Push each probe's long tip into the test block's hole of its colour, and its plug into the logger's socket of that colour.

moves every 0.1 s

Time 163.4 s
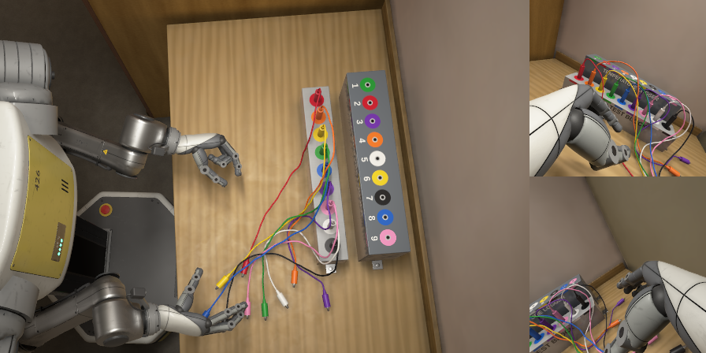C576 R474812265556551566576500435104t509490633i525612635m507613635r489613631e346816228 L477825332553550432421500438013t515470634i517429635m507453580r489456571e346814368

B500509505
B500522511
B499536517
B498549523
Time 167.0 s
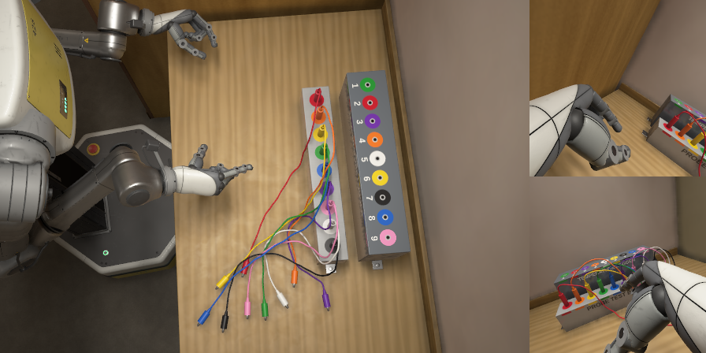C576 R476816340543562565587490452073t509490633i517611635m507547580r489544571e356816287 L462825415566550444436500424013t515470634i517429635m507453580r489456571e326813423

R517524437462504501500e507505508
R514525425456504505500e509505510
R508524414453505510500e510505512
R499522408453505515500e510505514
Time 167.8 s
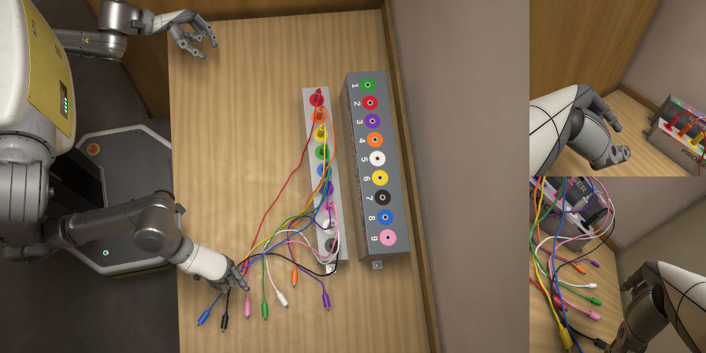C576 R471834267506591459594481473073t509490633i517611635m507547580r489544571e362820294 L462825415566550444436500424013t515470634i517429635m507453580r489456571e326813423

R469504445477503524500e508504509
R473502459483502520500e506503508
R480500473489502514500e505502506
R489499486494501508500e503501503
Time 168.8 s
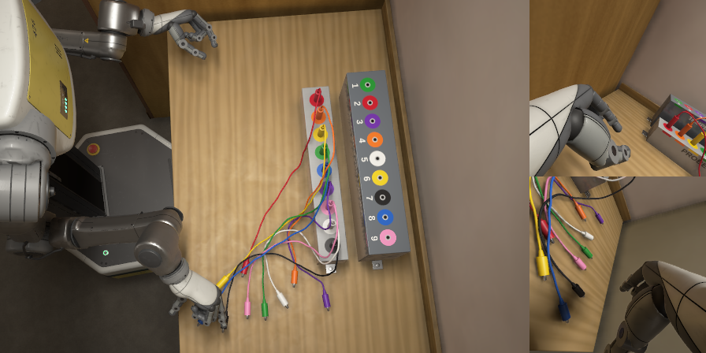C576 R461835251483579441596500472073t509490633i517611635m507547580r489544571e365821297 L462825415566550444436500424013t515470634i517429635m507453580r489456571e326814423

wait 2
R499500500
hold
Rt500503501i499499501
R500505501499502500500t501507501i499495501e501500499
R500512501498504501500t502510501i500492501e501500497
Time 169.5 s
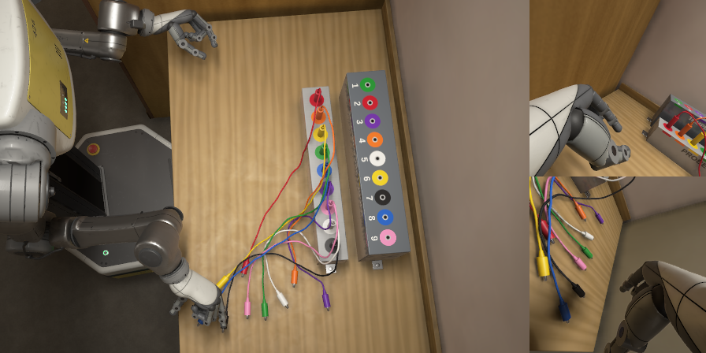C576 R461835251482578441596500471069t509493634i516608635m507547580r489544571e365821297 L462825415566550444436500423013t515470634i517429635m507453580r489456571e326814423

R501525501495508502500t502511500i500490500e503500492
R502536501493512503500t501509500i500490500e508501487
R501538501493511503500t502509500i500490500e509501483
R501531500495508502500t502509500i500490500e508500483
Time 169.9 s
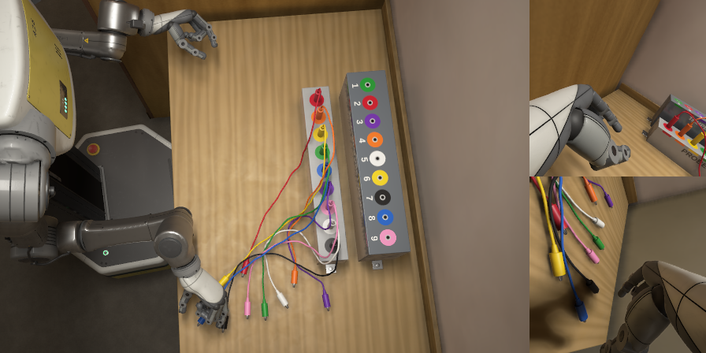C576 R461848251471572437591500459049t511506634i516596636m507547580r489544571e367821292 L462825415566551444436500423013t515470634i517429635m507453580r489456571e326814423

R500518500t502510500i500490500e504500488
Rt502509500i500490500
Rt502509500i500490500
R499499500500500500500t501508500i500489500
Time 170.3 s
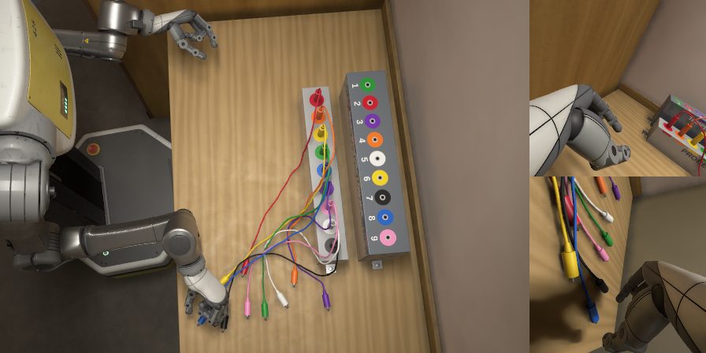C576 R461852251469571437590500456031t513517634i516583636m507547580r489544571e368821289 L462825414566551444436500423013t515470634i517429635m507453580r489456571e326814423

Rt501507500i500489500
Rt501507500i500494500
Rt502508500i500495500
Rt500507498i501489497m500500499r500500499
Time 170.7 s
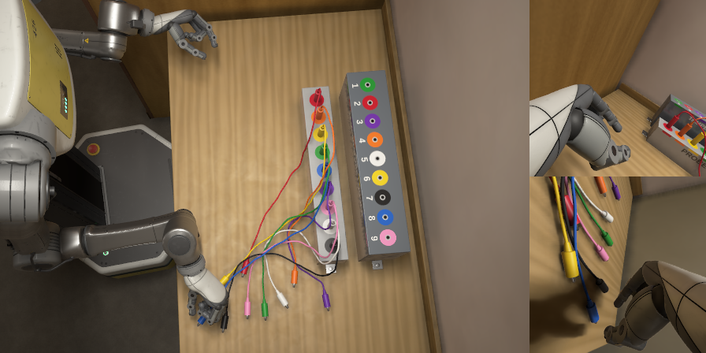C576 R461852251469571437590500455018t515526634i517573636m507547580r489544571e368821289 L462825414566551444436500424013t515470634i517429635m507453580r489456571e326814423

Rt500499500i500498500m500501500r501500500
R499503500500499500500t500500501e499499495
R499513500500498500500t500505499i500497499e496496485
R499521500500497500500t501519495i502483494m500500497r500500497e496494476
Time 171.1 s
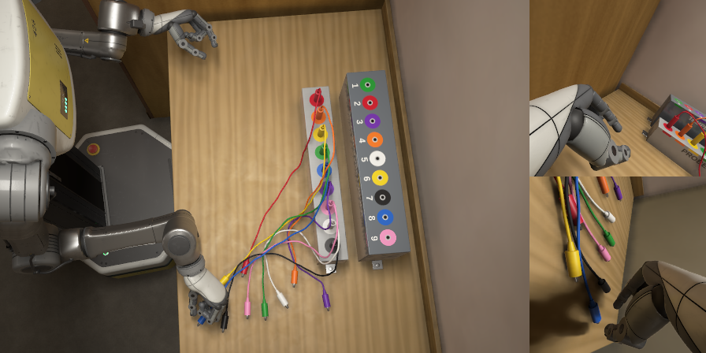C576 R461854251469571436590500457013t515529634i517569635m507547580r490544571e368821287 L462825415566550444436500424013t515470634i517429635m507453580r489456571e326814423

R499521499500497500500t500501500i499502500m500499500r499500500e498494473
R499517499e500496478
R499511500m500500502e501498488
R500506501r500500501
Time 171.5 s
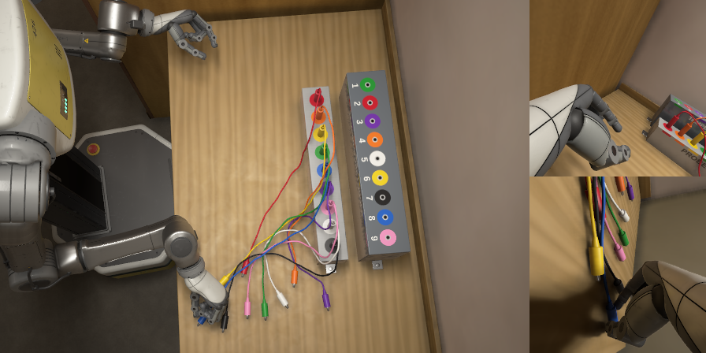C576 R460862251471570435591500459011t515531634i516570635m507547580r489544571e367819278 L462825414566551444436500423013t515470634i517429635m507453580r489456571e326814423

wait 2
R500501500
hold
Rt500503500i500498500
Rt501505500i501496500
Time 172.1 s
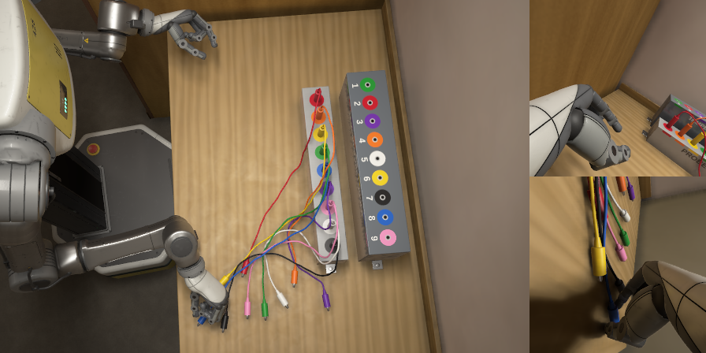C576 R461862251471570435591500459013t515530634i516570635m507547580r489544571e368819278 L462825415566550444436500424013t515470634i517429635m507453580r489456571e326814423

hold
Rt501506500i501495500
R499502500t501506500i501494500
Rt501506500i501493500
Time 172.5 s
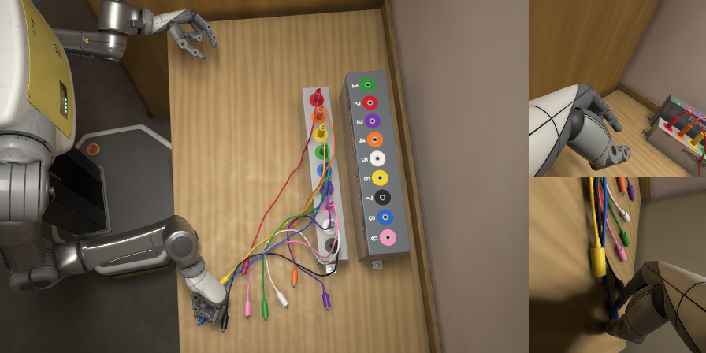C576 R461862251471570435591500459008t516533635i516569636m507547580r489544571e368819278 L462825415566550444436500423013t515470634i517429635m507453580r489456571e326814423

Rt501507499i501492499
Rt501508499i501491499
Rt501508499i501491499
Rt501507498i501493498
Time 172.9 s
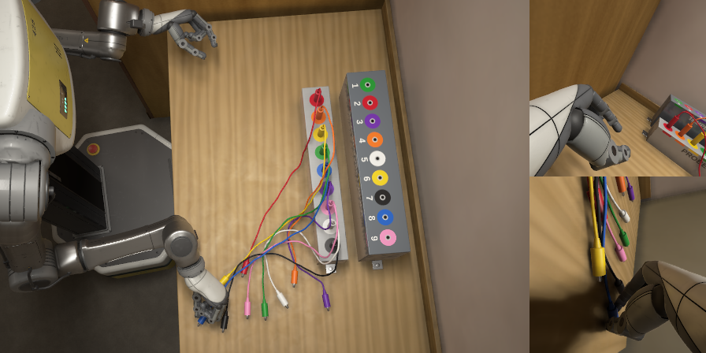C576 R461862251471570435591500459004t516536636i517564637m507547580r489544571e368819278 L462825415566550444436500423013t515470634i517429635m507453580r489456571e326814423

Rt502520493i503481492m500500497r500500498
Rt504532486i506469485r500500497
R499501500t504537482i507465481m500500496r500500497
R500497500t505537482i507466482m500500497r500500497
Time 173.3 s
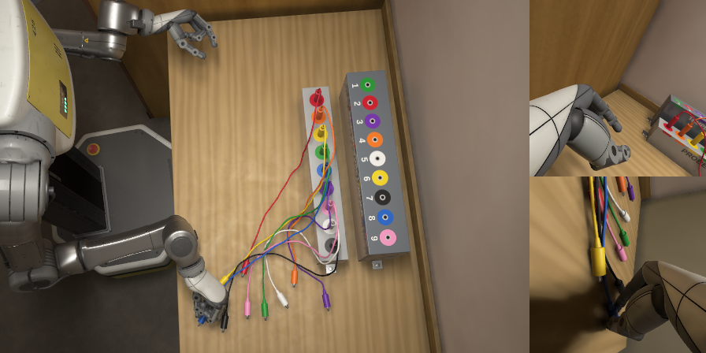C576 R460862251471570435591500459001t516538635i517562636m507547577r489544569e367819278 L461825415566550444436500423013t515470634i517429635m507453580r489456571e326814423

R500492500t504536483m500500497r500500497
R500486500t504534484i506467483m500500497r500500497
R500480502t503527489i505474488m500500497r500501497
R503473505502500499500t502518494i503482493m500500497r500501497
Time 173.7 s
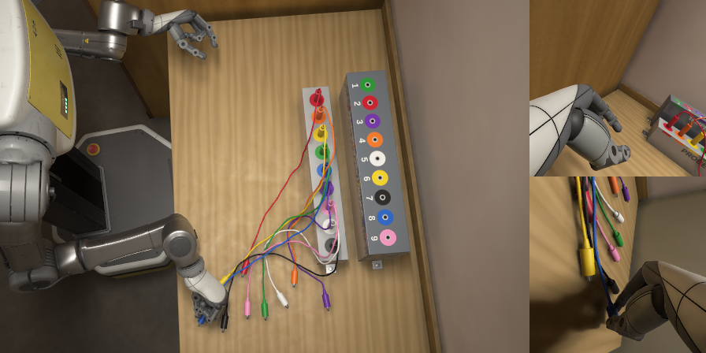C576 R461857251471571436591500459001t516538635i517562636m507548574r489544565e367819278 L462825414566551444436500423013t515470634i517429635m507453580r489456571e326814423

R509468511505500497500t502518494m500500497r500501497e509503503
R516465519509501494500t502519493i503481493m500500497r500501497e519503495
R522464526513502493500t503524491i504478491m500500497e527506497
R527466531515502492500t503527489i505474489m500500497r500501498e533508507
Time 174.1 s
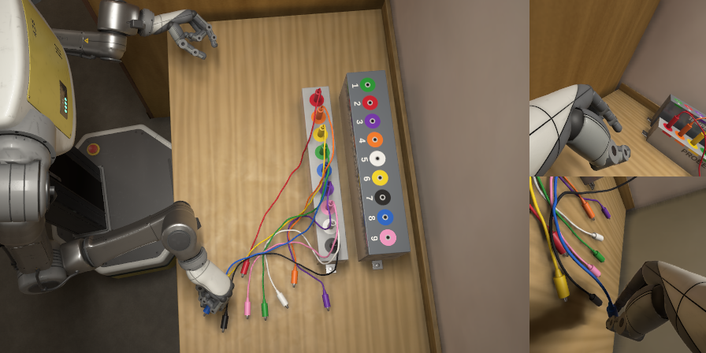C576 R467844259476580445591499458002t516537635i519563636m507548570r489545561e374820278 L462825414566550444436500423013t515470634i517429635m507453580r489456571e326814423

R530468533516502491500t504530487i504471486m500501498r500501499e539508505
R532471534515502491500t504530488e541507505
R534473533515502491500t503523492i503478491m500501499r500501499e542507513
R535475532516502491500t503518494i503483494e541506523
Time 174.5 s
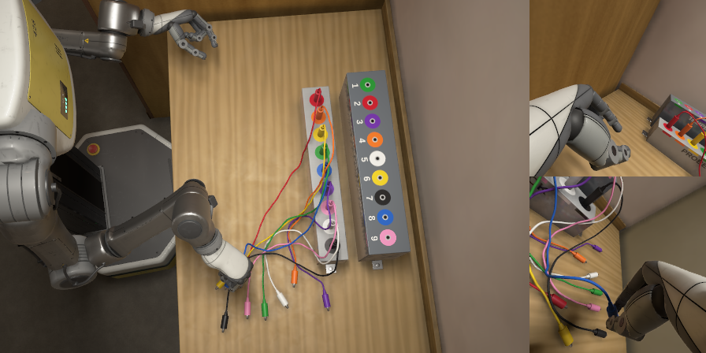C576 R478834271484591462590497456002t516537635i517562636m507549568r489546560e390823282 L462825415566551444436500423013t515470634i517429635m507453580r489456571e326814423

R535476531516502491500t503519494e540504526
R536476531516502490500t503519494e540501518
R538477530516502490500t502518494e540497500
R539479528516501490500t503520493i503481492r500500501e540494490
